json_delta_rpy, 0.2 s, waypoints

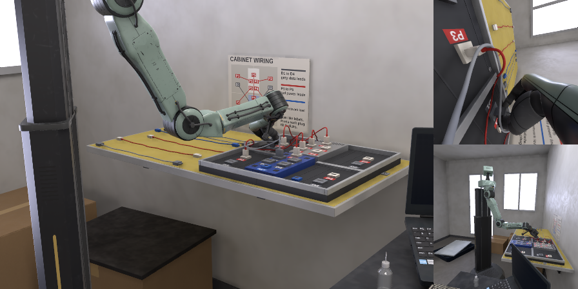R 604 392 61, 54 45 -71, -60 80 5, 9, tips 18 36 149, 21 74 150, 9 54 76, -14 52 67. Base. Camera 111 -1481 531, 15 96 -24, 99 -16 -2

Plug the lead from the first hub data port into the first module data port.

{"arm": {"position": {"x": -0.4, "y": -0.3, "z": -0.7}, "rotation": {"roll": -0.5, "pitch": -0.2, "yaw": 0.1}, "grip": 0.00, "thumb": {"thumb_x": 4.0, "thumb_y": 29.2, "thumb_z": -10.5}, "index": {"index_x": 4.5, "index_y": -29.5, "index_z": -12.0}, "middle": {"middle_x": -0.1, "middle_y": -0.5, "middle_z": 0.4}, "ring": {"ring_x": 0.0, "ring_y": -0.4, "ring_z": 0.4}}, "base": {"forward": -0.9, "left": 0.0, "turn_left": 0.0}}
